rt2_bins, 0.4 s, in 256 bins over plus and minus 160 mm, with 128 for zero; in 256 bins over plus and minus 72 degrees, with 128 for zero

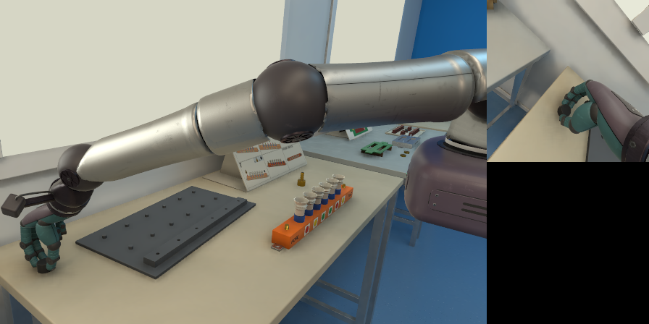R 710 376 20, 0 0 -100, 100 8 0, 19, tips 15 31 124, 24 64 125, 6 65 125, -9 40 63, -21 39 57. Base. Camera 96 671 418, 51 -81 -29, -84 -55 6

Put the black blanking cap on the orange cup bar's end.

0 128 128 157 128 128 128 244 128 128 128 127 126 128 128 126 128 128 128 125 128 128 126 128 128 128
